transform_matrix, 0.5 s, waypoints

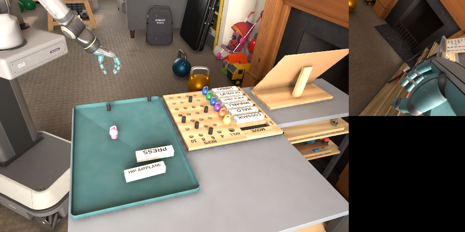R 394 166 77, 1 0 -100, 71 70 0, 24, tips 13 21 105, 18 57 105, 3 58 105. Base. Camera 987 -583 548, -30 75 -60, 91 40 5
matrix: -0.704 0.710 0.006 0.394 0.710 0.704 0.001 0.166 -0.003 0.005 -1.000 0.077; gripper: 0.024; thumb: 0.013 0.021 0.105; index: 0.018 0.057 0.105; middle: 0.003 0.058 0.105
base: 0.000 0.000 0.000

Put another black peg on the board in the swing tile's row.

matrix: -0.705 0.710 0.005 0.394 0.710 0.705 0.001 0.166 -0.002 0.004 -1.000 0.078; gripper: 0.023
base: -0.027 -0.081 0.153
